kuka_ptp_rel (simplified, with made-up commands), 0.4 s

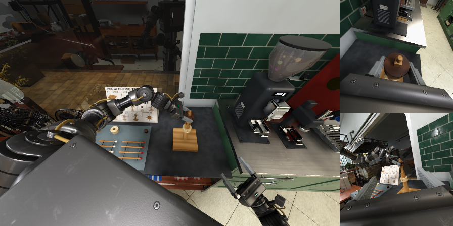R joints 22 55 -89 117 36 25 -144, 373 -130 1092, 48 84 24, 87 -50 0, 110. L joints 41 42 -42 109 -55 -13 -117, 552 135 1097, 38 -72 -58, -88 -47 -1, 59. Torso joints 917. Base. Camera 119 37 1610, 58 31 -75, 47 -88 0

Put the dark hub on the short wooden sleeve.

R: PTP_REL {A1 -0.04, A2 0.04, A3 0.00, A4 -0.04, A5 0.04, A6 0.10, A7 0.04}
L: PTP_REL {A1 -4.43, A2 -1.30, A3 -1.41, A4 -5.18, A5 5.02, A6 1.20, A7 -7.90}
L: GRIP(49.4)
